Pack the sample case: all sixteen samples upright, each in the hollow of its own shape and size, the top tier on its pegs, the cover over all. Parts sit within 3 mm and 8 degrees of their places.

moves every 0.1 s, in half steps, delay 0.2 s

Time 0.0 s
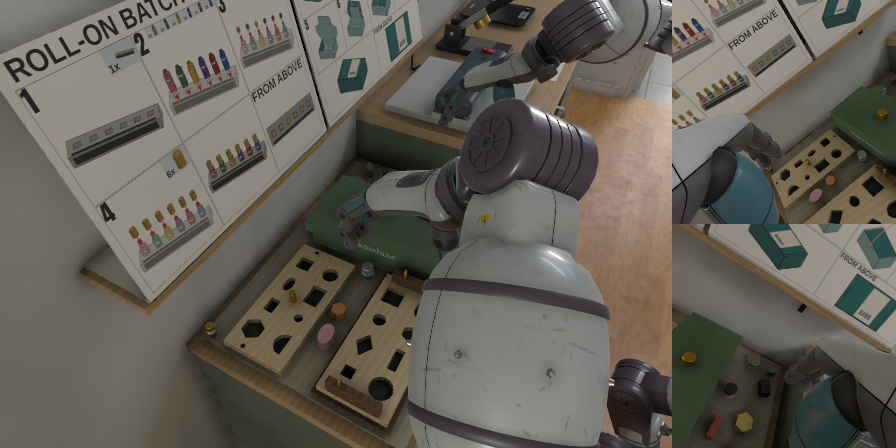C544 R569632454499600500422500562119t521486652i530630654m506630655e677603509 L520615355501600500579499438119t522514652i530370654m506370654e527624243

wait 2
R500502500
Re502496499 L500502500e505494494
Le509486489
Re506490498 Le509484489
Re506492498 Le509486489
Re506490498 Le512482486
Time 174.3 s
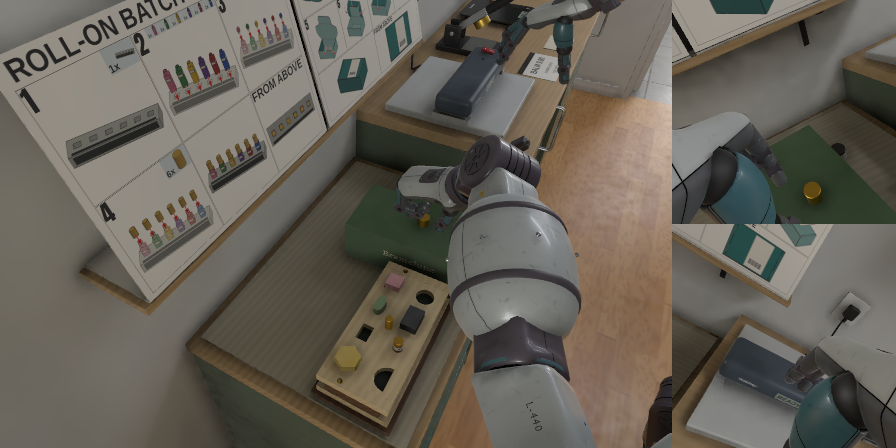C544 R608623500497600503423496563119t521486652i530630654m506630655e743546493 L541656416508598517581503442023t521472654i522412655m509446593e547611275

L561530596489510508500e519526617
L558542591490510510500e526524609
L554554587491510509500e532522600
L549568576493508507500e536524582
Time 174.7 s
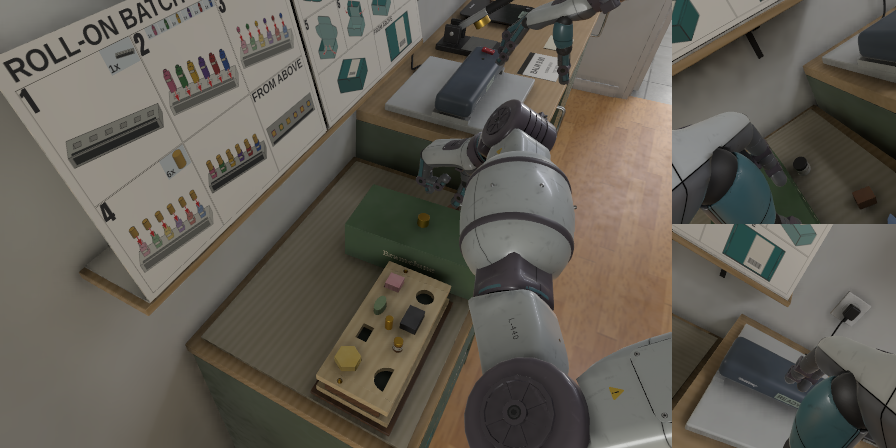C544 R607623500497600503423496563119t521486652i530630654m506630655e743546493 L553659436503600508577503436023t521472654i522412655m509446593e549617300

L540576563495506506500e536524565
L525570539498504504500
L513556518500502503500
L503532505
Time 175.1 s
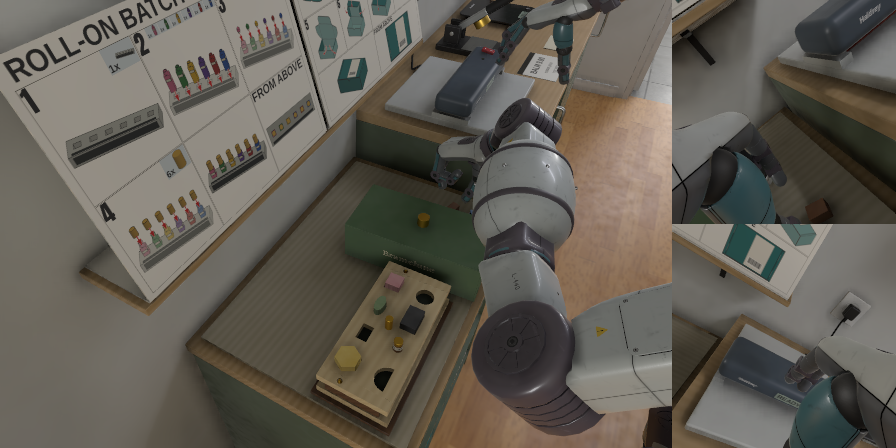C544 R608623500497600503423496563119t521486652i530630654m506630655e743546493 L563671452497600501573503431023t521472654i522412655m509446593e556621318

L500514500
hold
hold
L499512498t500497500i500502500
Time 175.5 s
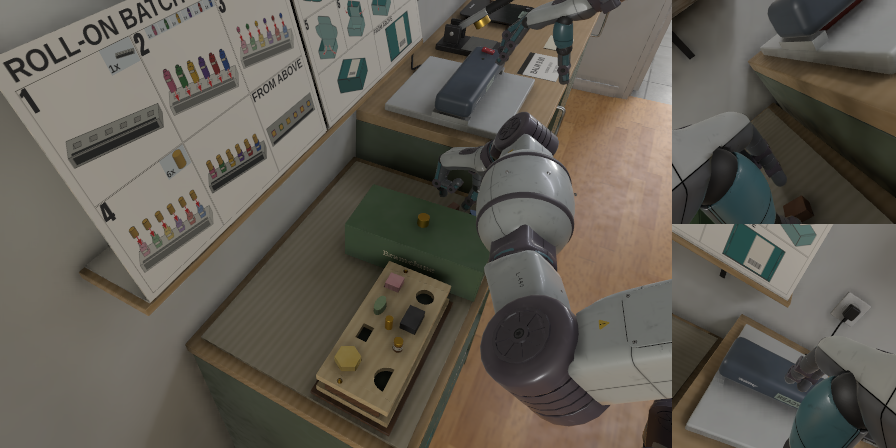C544 R607622500497600503423496563119t521486652i530630654m506630655e743546493 L564678454496600501572504431023t521472654i522412655m509446593e559623321

L499522498500502500500t500494500i500505500
L500528497
L499524498t500494500i501505500
L500520500t500495500i501505500
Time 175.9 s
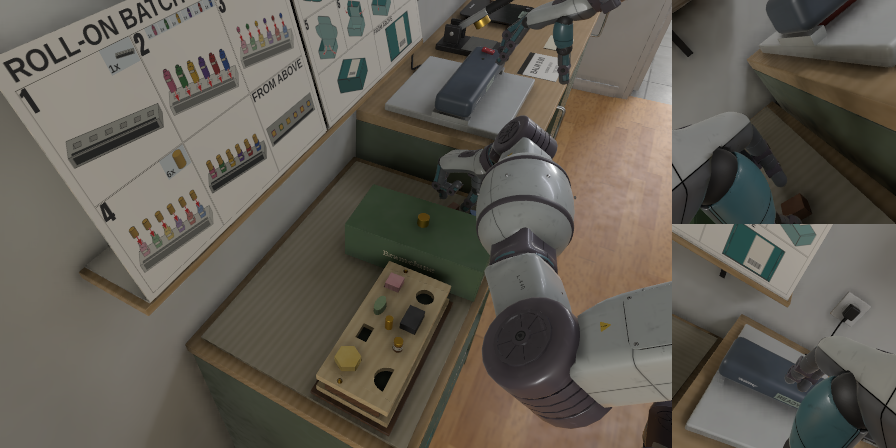C544 R608623500497600502423496563119t521486652i530630654m506630655e743546493 L564681454496600501572504430020t521470654i522414655m509446593e560624320

L500514500t500495500i501505500
L500508500t500495500i500505500
Lt500495500i500505500
Lt500495500i500505500
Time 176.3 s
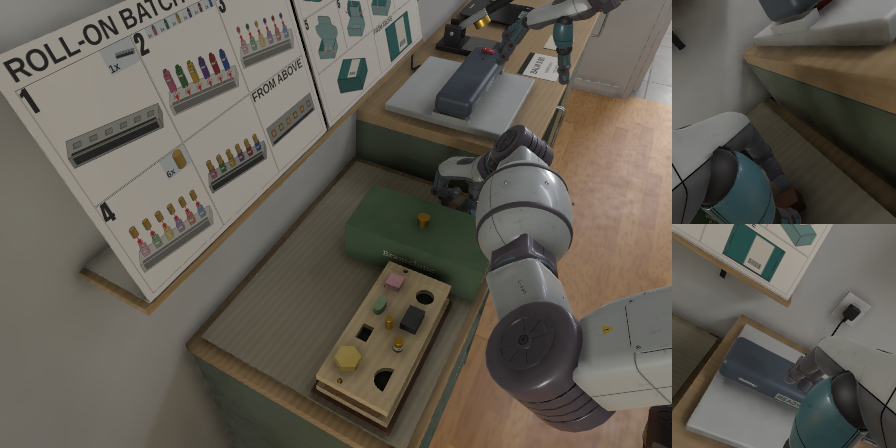C544 R607623500497600503423496563119t521486652i530630654m506630655e743546493 L564685454496600501571504430010t521463654i523420655m509446593e561625320

Lt500499500i500501500
Lt500496498i501504498m500500499
Lt500492497i501507497m500500496
L500498500t501490497i502509498
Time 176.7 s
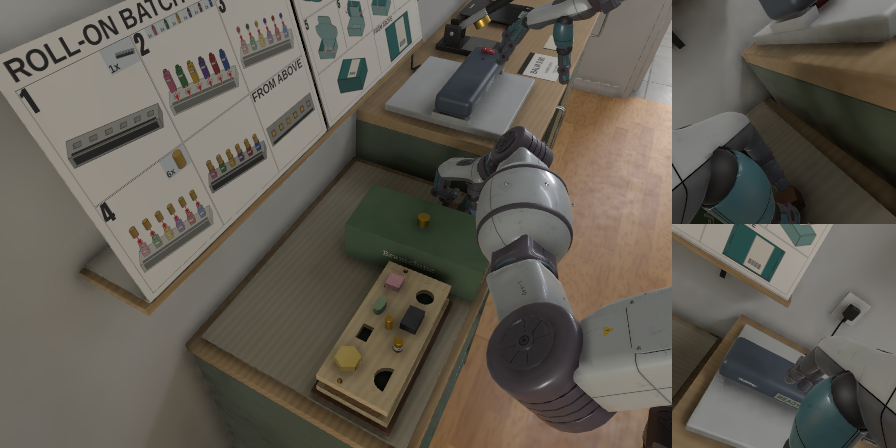C544 R608623500497600503423496563119t521486652i530630654m506630655e743546493 L564685454496600501571504430005t522460654i523423655m509446593e561625320

L500490500i501508498m500500496e492494499
L500478500m500500496e489490498
L498456497m500500496e483486497
L497434492m500500496e478482493
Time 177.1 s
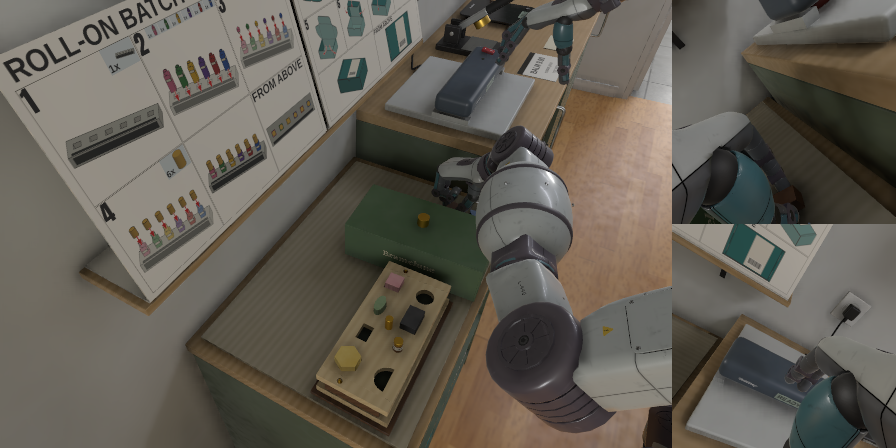C544 R607623500497600502423496563119t521486652i530630654m506630655e743546493 L564685454496600501571504430003t521458653i524424655m509446589e561625320

L489412481500498500500e471474486
L480400468m500500496e465468476
L468402452500496500500e461466462
L461416435499494498500m500500496e460468447
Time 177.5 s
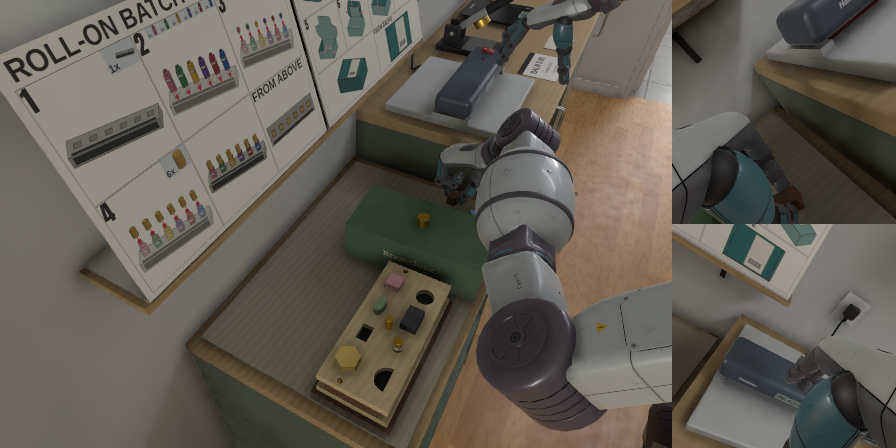C544 R608623500497600502423496563119t521486652i530630654m506630655e743546493 L563673452496600502572504430004t521459653i524424655m509445584e556622319

L452432422499492498500e461470432
L445444412500492500500m500499498e465470419
L442464404497492500500e472472409
L439478401497492500500e478472403
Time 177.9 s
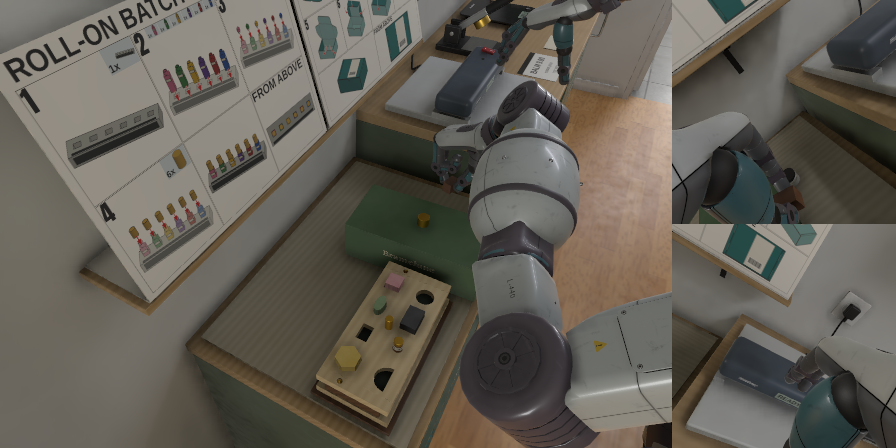C544 R608623500496600502423496563119t521486652i530630654m506630655e743546493 L556655440496600502574505433004t521459653i524424655m509445580e548615308

L439490401499490498500e484470398
L438504399500490500500e490472397
L439512401498492501500e496470397
L439518401497492500500e500468400
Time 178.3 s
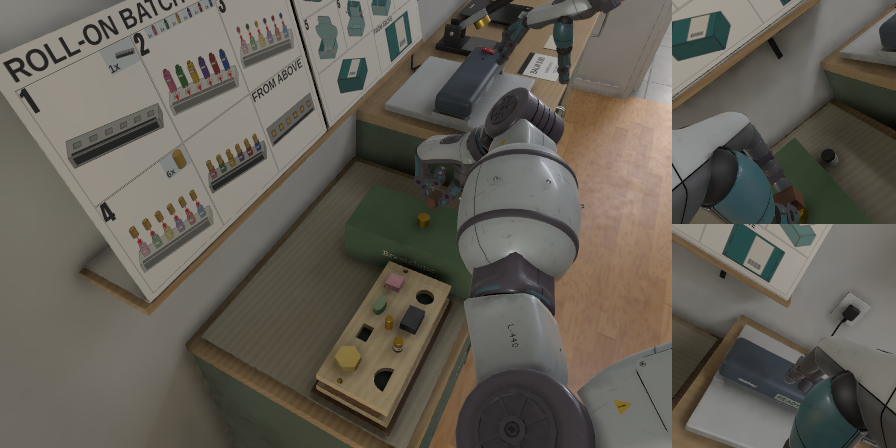C544 R608623500497600502423496563119t521486652i530630654m506630655e743546493 L544649421496600502578504438004t521459653i524424655m509444579e543609288

L439518401499490498500e502464400
L441520400499490498500e506462402
L440516402500492500500e508458404
L439510404500492500500e508452408
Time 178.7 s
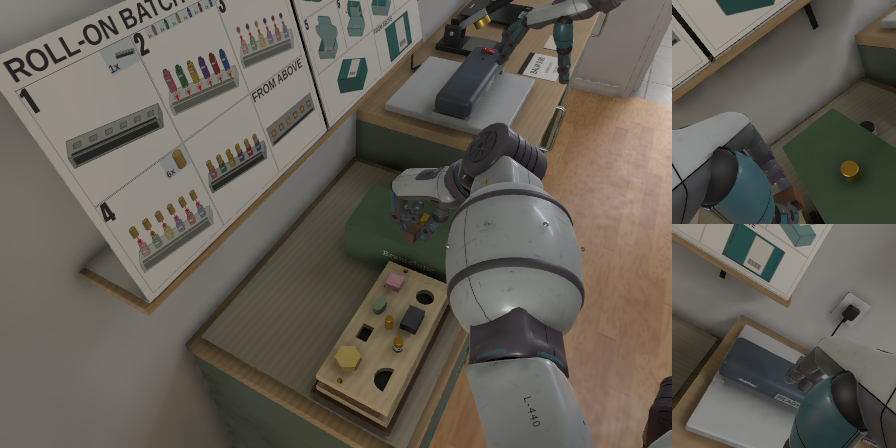C544 R608622500496600502423496563119t521486652i530630654m506630655e743546493 L531652400496600501582504443004t521459653i524424655m509444579e543603267

L439514401498492501500e511448411
L440514402498492501500e512448417
L447530412500492500500e516456430
L457548425500494500500
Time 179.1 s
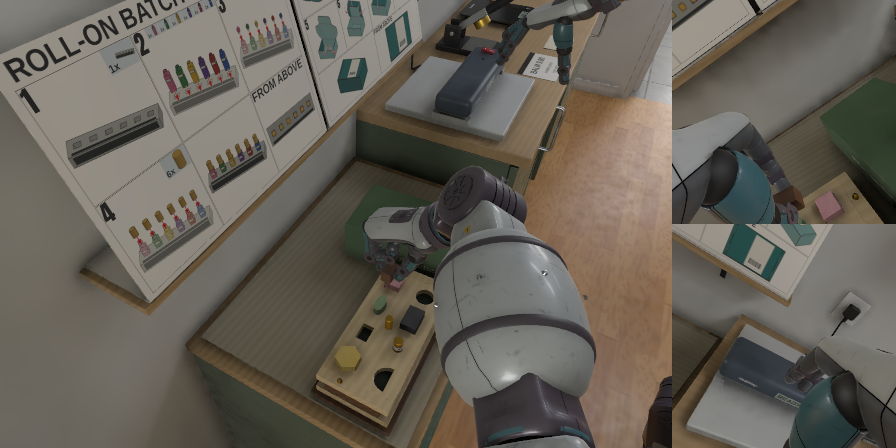C544 R608623500497600502423496563119t521486652i530630654m506630655e743546493 L518656380496600501585504448004t521459653i524424655m509444579e545593248

L471554452500496500500
L485552476
L498534494
hold
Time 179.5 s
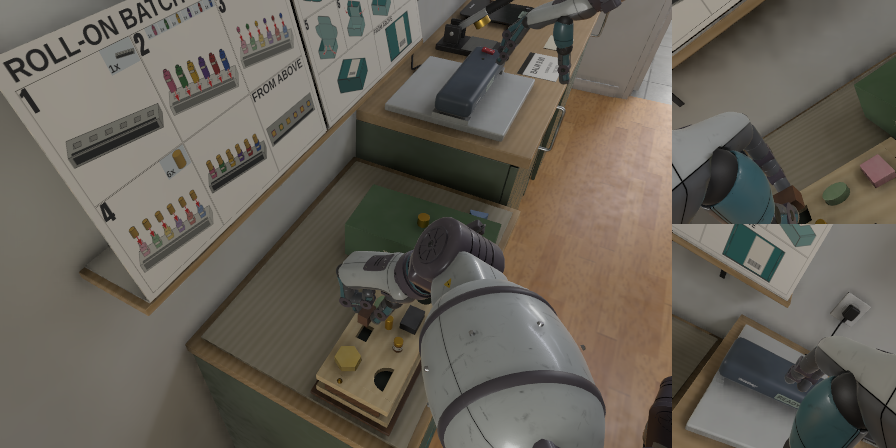C544 R608622500496600503423496563119t521486652i530630654m506630655e743546493 L509664365496600501588504452004t521459653i524424655m509444579e548587237

L500500500
hold
hold
L503506500500494500500
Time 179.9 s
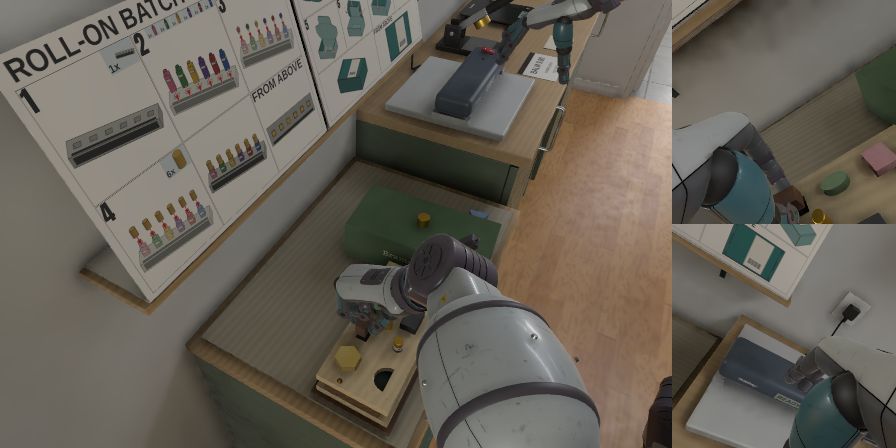C544 R607623500497600503423496563119t521486652i530630654m506630655e743546493 L508668364496600501588504452004t521459653i524424655m509444579e549589237

L504510499498490501500
L503512498t503491498
L502510499
L500510500
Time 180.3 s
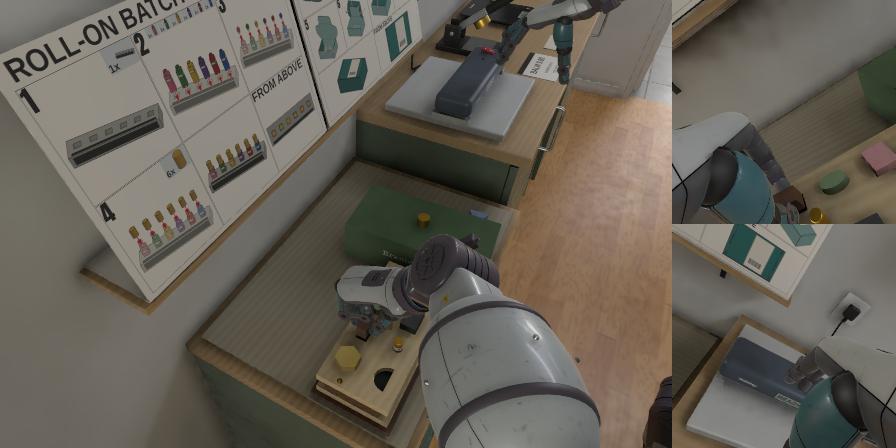C544 R607623500497600503423496563119t521486652i530630654m506630655e743546493 L509669364496600501589503455004t521459653i524424655m509444579e549590238

L500510500
hold
hold
hold
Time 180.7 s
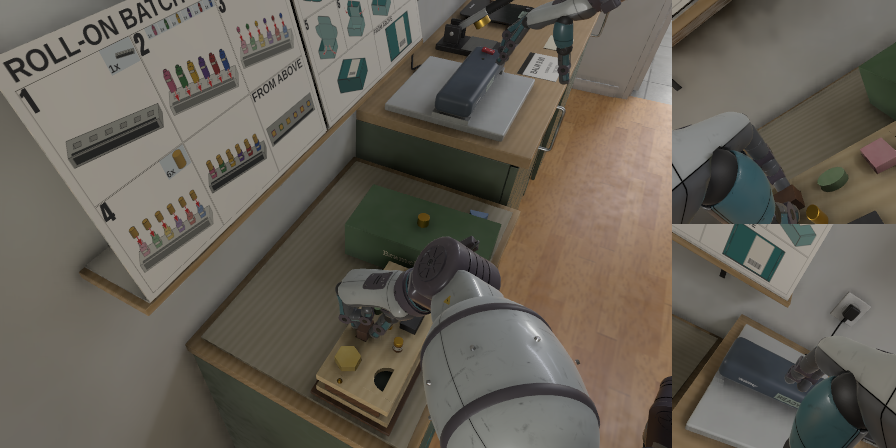C544 R608622500497600503423496563119t521486652i530630654m506630655e743546493 L509671363496600500590504456004t522458653i524424655m509444579e549591238

L500502500t501494498i501507498
Lt500498499i500502499
Lt500501500i500499500
hold
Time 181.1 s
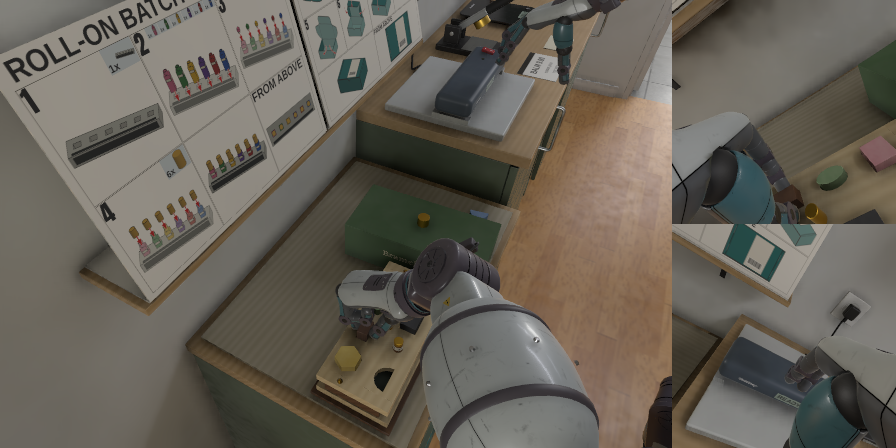C544 R608623500497600503423496563119t521486652i530630654m506630655e743546493 L509671364496600500590504456004t522458653i524424655m509444579e549591238

Lt500501500
Lt500502500i500499500
Lt500504501i499497500
Lt500506501
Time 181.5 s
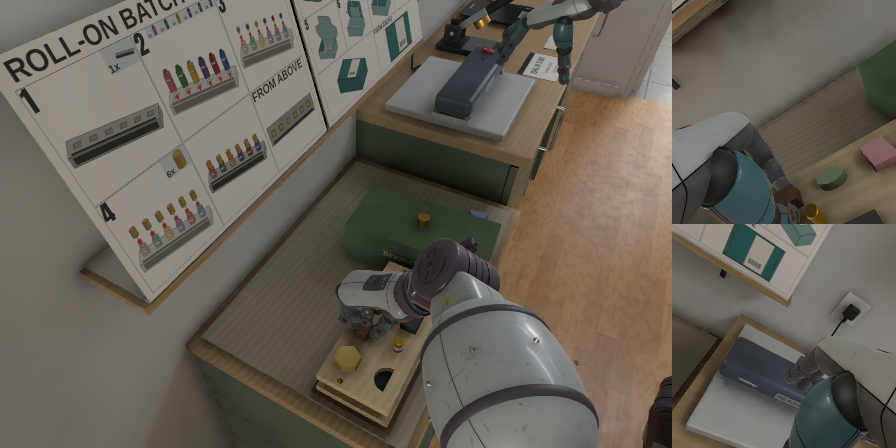C544 R608623500497600503423496563119t521486652i530630654m506630655e743546493 L509671364496600500590504456005t522459653i523422655m509444579e549591238

hold
Lt500506501i500500499
Lt500505500i500501500
L500492500t500510500i500497500m500501505
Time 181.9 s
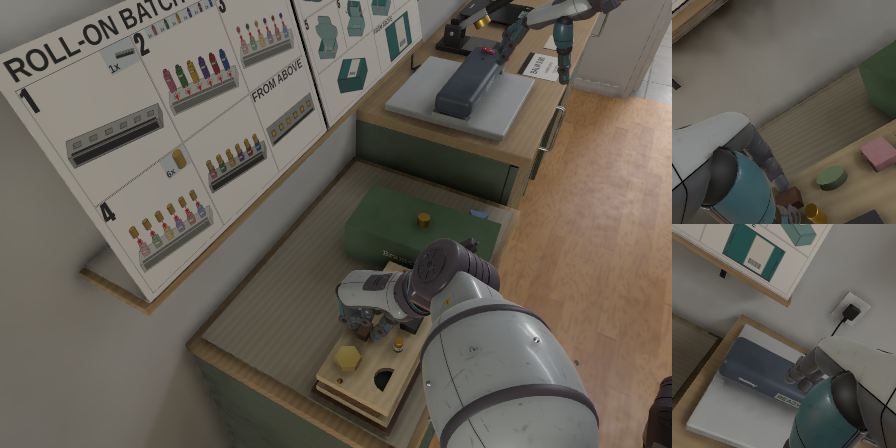C544 R608623500497600503423496563119t521486652i530630654m506630655e743546493 L509671364496600500590504456009t522461653i523419655m509444579e549591238

L501478502t500515499i499493500m500500507
L503456510t500514500i499490500m500500507
L506442523i499489500m499500508
L514440551500504503500t499503500i499493500m499500506e480504534
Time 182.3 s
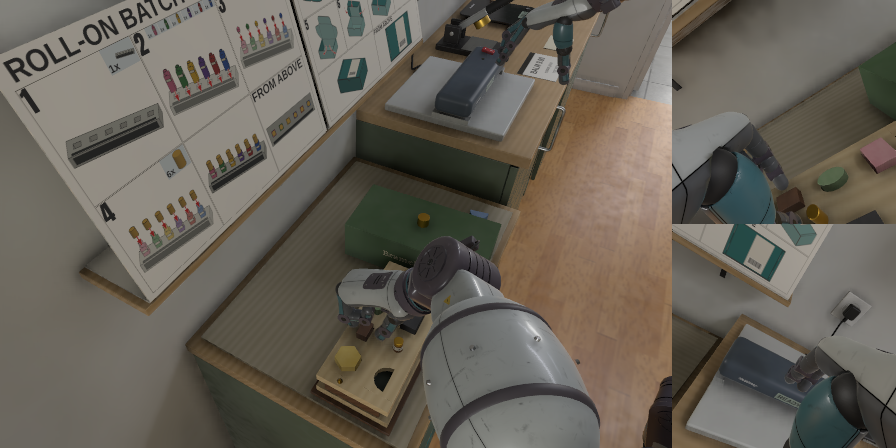C544 R607623500497600502423496563119t521486652i530630654m506630655e743546493 L509669364496600500590504456020t522471653i523416655m509445583e549591238

L523448577498506504500m500501505e475522562
L529462600497506502500m500500502e474540585
L528472608497506502500m500500502e479546598
L530482611498506501500m500500501e484548605
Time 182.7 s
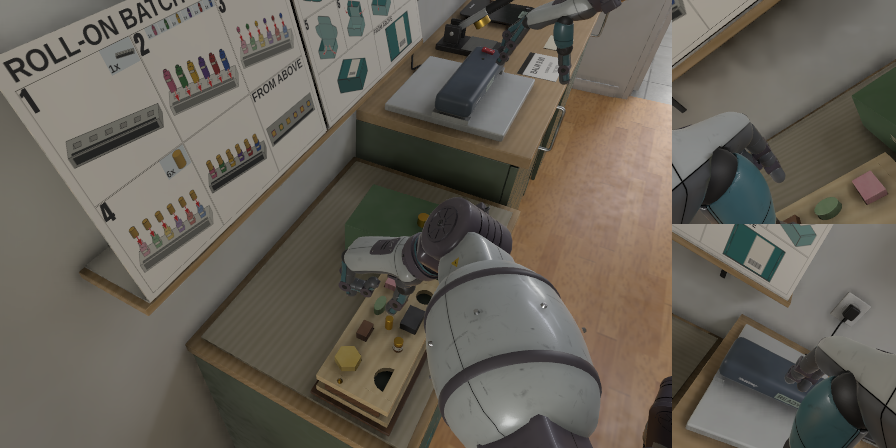C544 R608623500497600503423496563119t521486652i530630654m506630655e743546493 L512658373494600500589505454033t521479653i522406655m508445591e546592244

L528484612500506503500e488542607
L528490612e490540610
L527492614501504502500e493534611
L528498612500506500500
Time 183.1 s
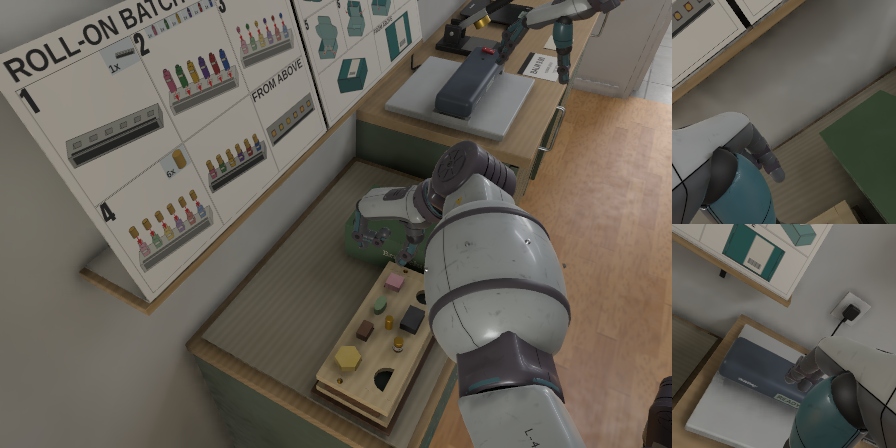C544 R607623500497600503423496563119t521486652i530630654m506630655e743546493 L518653395493600499587505450033t521479653i521405655m509446593e542601265

L526498612500506500500
L526502612500506500500
L524508613e509516609
L524514613503504500500e512512607
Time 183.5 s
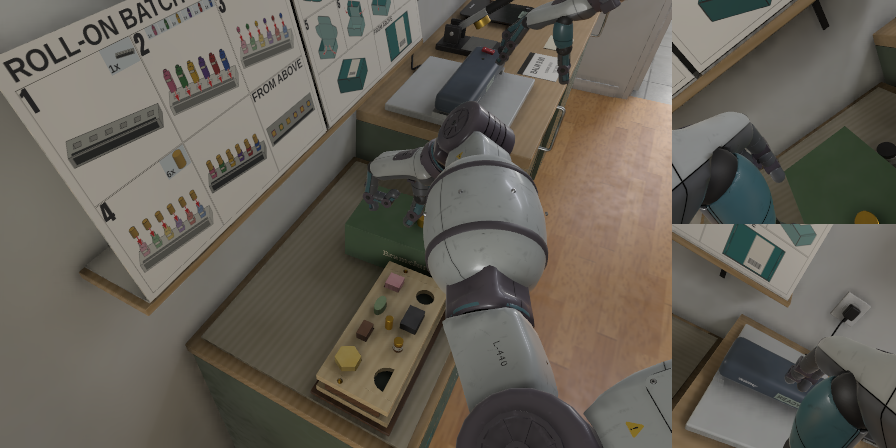C544 R607622500497600503423496563119t521486652i530630654m506630655e743546493 L524652418493600499585505447033t521479653i521405655m509446593e542607288

L520520611502506499500e517512600
L520540604503506498500e525516590
L513556594503506498500
L508578570503506498500
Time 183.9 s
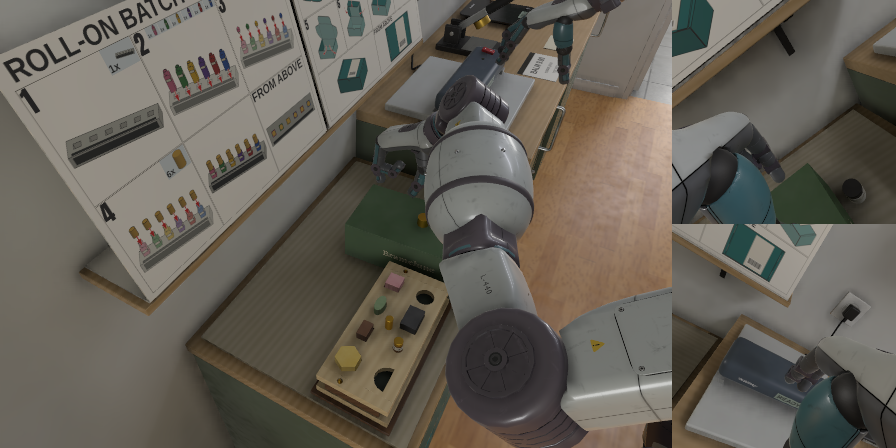C544 R608623500497600503423496563119t521486652i530630654m506630655e743546493 L529654441493600499583505444033t521479653i521405655m509446593e545610310

L504590544503504498500
L501586519e525526511
L499564506504502499500e516518501
L497534500e507508495
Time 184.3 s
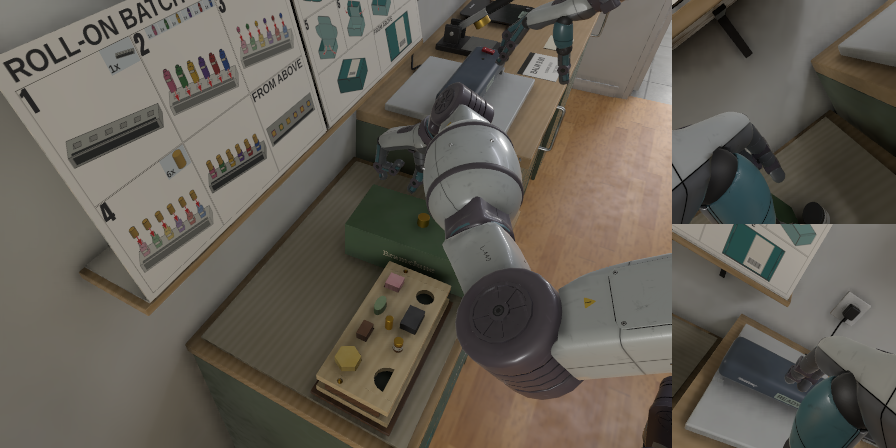C544 R608623500497600502423496563119t521486652i530630654m506630655e743546493 L531668457495600499581503441033t521479653i521405655m509446593e551614324

L500516497
hold
hold
hold
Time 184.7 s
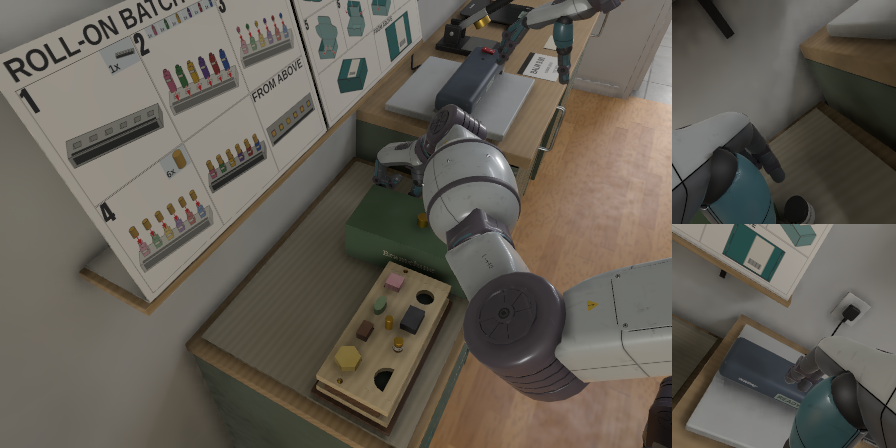C544 R607622500497600503423496563119t521486652i530630654m506630655e743546493 L531677458496600501580504440033t521479653i521405655m509446593e553617324

hold
L497512500t500497500i500503500
L497522500500498500500t500495500i500505500
L499528498
L499524498t500496500i500505500
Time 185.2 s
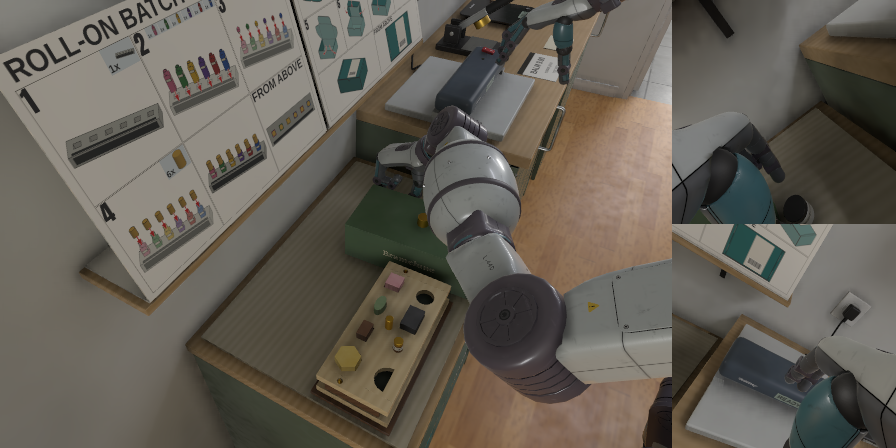C544 R607622500497600503423496563119t521486652i530630654m506630655e743546493 L531678458496600501580504440032t521478653i521406655m509446593e554617324

L499520498t500497500i500505500
L500514500t500497500i501505500
L500508500t500497500i501505500
Lt500497500i501505500
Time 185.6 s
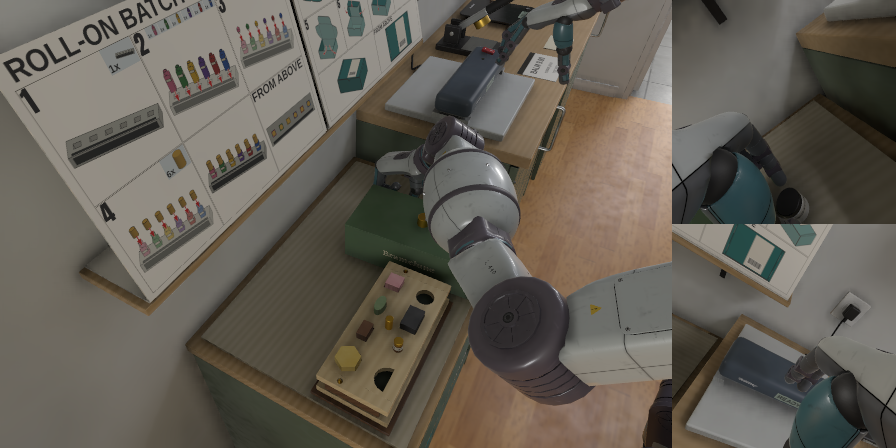C544 R608623500497600503423496563119t521486652i530630654m506630655e743546493 L530683458496600501581504441024t521473653i522412655m509446593e555619324

Lt500497500i500505500
Lt500497500i500505500
Lt500496500i500505500
Lt500501500i500501500
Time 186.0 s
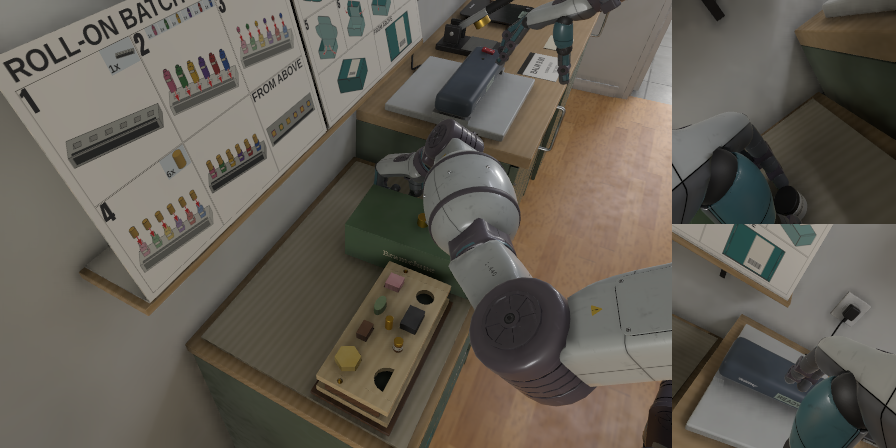C544 R608623500497600503423496563119t521486652i530630654m506630655e743546493 L530684458496600501581504441018t521470653i523418655m509446593e556619324

Lt500497500i500504499m500500499
L500492500t500493499i501507498m500500496
L500480500t501491498i502509497
L500458500i501508498m500500496
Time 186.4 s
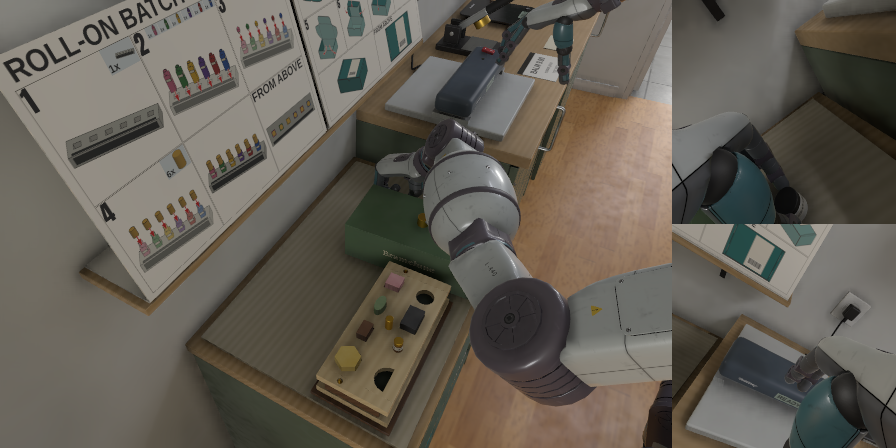C544 R608623500497600503423496563119t521486652i530630654m506630655e743546493 L530684458496600501581504441016t521469653i523420655m509446592e556619324

L498438501500502500500t501490498i501509498m500500496e477476499
L496414501498504501500m500500496e467466499
L491400501497508502500m500500496e464460498
L490404493494516502500m500500496e463458489
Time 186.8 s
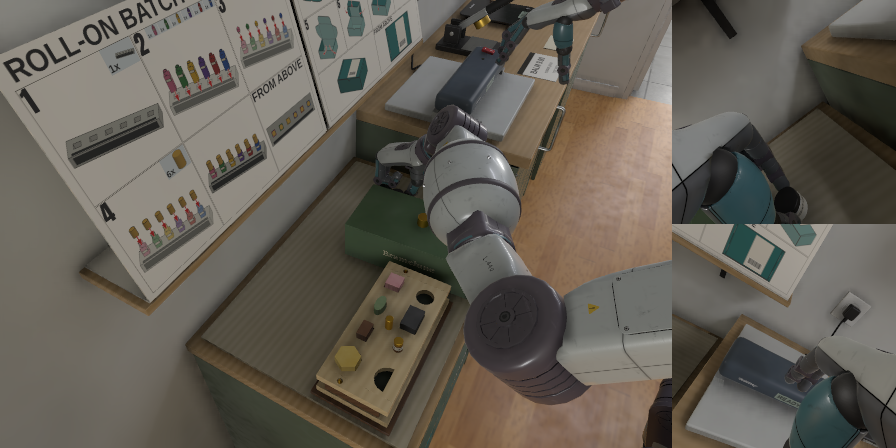C544 R608623500497600502423496563119t521486652i530630654m506630655e743546493 L530674458495600501580505440014t521468653i523421655m509445587e553617324

L485414479494520502500e460456475
L487440450494522502500m500500496
L491464425495522503500
L496482405497518502500
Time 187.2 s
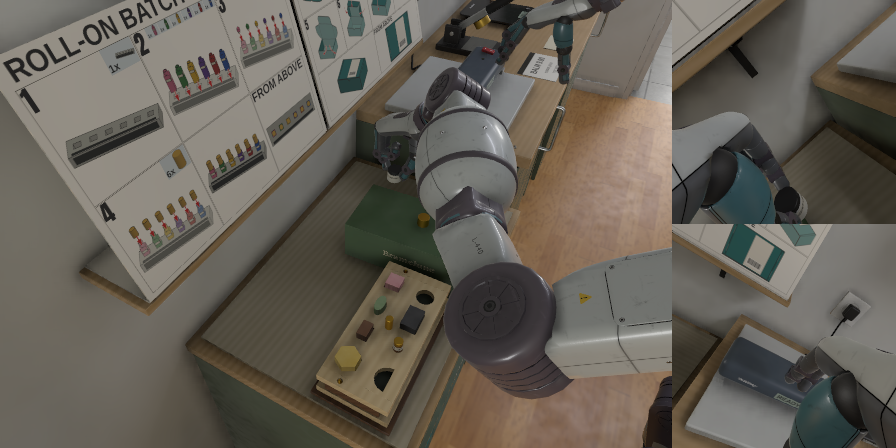C544 R608623500497600502423496563119t521486652i530630654m506630655e743546493 L528656455493600499573504432014t521468653i523421655m509445582e546609321

L502492396498514501500m500499498e478484390
L507500389497512500500
L509504388499512498500
L510504390499512498500
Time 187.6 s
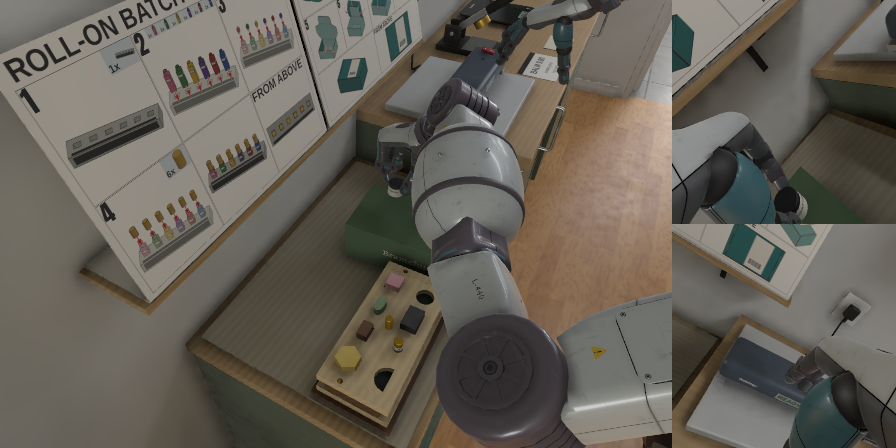C544 R607623500496600502423496563119t521486652i530630654m506630655e743546493 L528653435491600498565504424015t521468653i523421655m509445579e540605303

L512508389500514497500
L516508391500516497500e502462378
L517512390499520496500
L521514392501524494500
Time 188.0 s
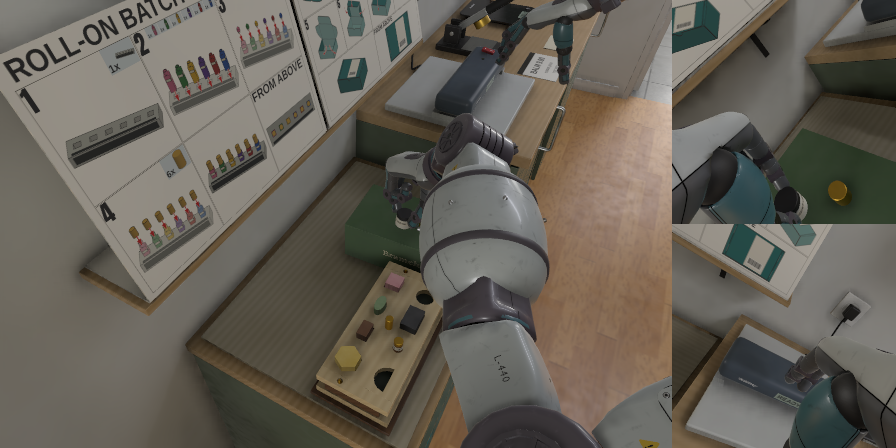C544 R607623500496600502423496563119t521486652i530630654m506630655e743546493 L530654413491600499557504418015t521468653i523421655m509444578e539601279

L524520392503530493500
L525532404501532492500
L522542421501532492500
L516550450501524492500
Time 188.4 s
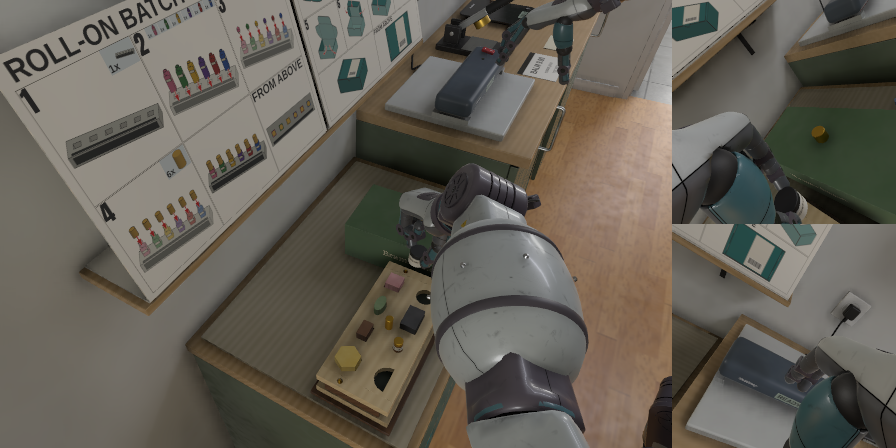C544 R608623500496600502423496563119t521486652i530630654m506630655e743546493 L534657391494600501542504409015t521468653i523421655m509444578e541592254

L507546475501514494500
L504532492
hold
hold
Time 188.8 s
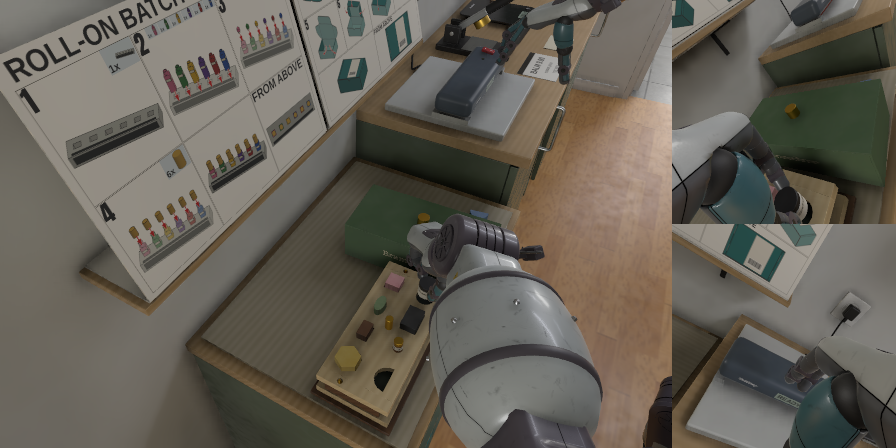C544 R608623500497600503423496563119t521486652i530630654m506630655e743546493 L537666382498600502528503404015t521468653i523421655m509444578e543586243

hold
L500504500
L500510500503500500500
L500514500
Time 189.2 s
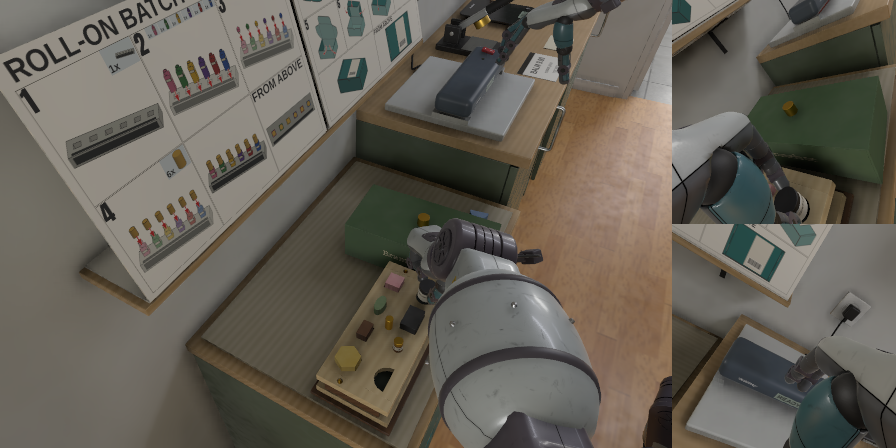C544 R608622500497600503423496563119t521486652i530630654m506630655e743546493 L537667382498600502528503404015t521468653i523421655m509444578e544586243

L499512498
L500512500
L500512500
L502512499
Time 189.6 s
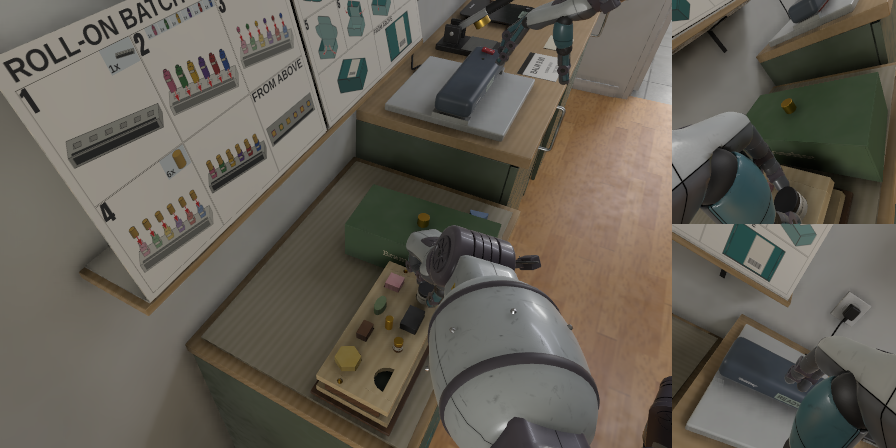C544 R607623500497600503423496563119t521486652i530630654m506630655e743546493 L536669382498600504528504404015t521468653i523421655m509444578e544587243

hold
hold
hold
L500502500t501495499i501505499
